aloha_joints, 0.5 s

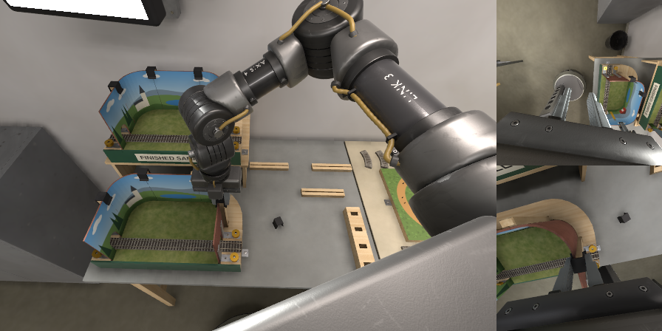R joints 97 7 -115 107 -64 0 30, 447 -66 212, 0 0 -100, -37 -93 0, 23. L joints 164 59 -134 136 -84 39 -150, 330 401 498, 0 -1 -100, 82 -57 0, 31. Torso joints 930. Base. Head -20 52. Camera 121 -25 769, 58 -21 -79, -34 -94 0
[2.859, 1.027, -2.347, 2.367, -1.459, 0.678, -2.622, 0.29, 1.693, 0.124, -2.015, 1.869, -1.122, -0.006, 0.527, 0.20, 0.930, 0.000, 0.000, 0.000, -0.348, 0.907]

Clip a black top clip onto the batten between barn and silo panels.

[2.858, 1.026, -2.347, 2.365, -1.458, 0.678, -2.623, 0.29, 1.680, 0.122, -2.022, 1.860, -1.117, -0.016, 0.516, 0.00, 0.930, 0.000, 0.000, 0.000, -0.348, 0.907]
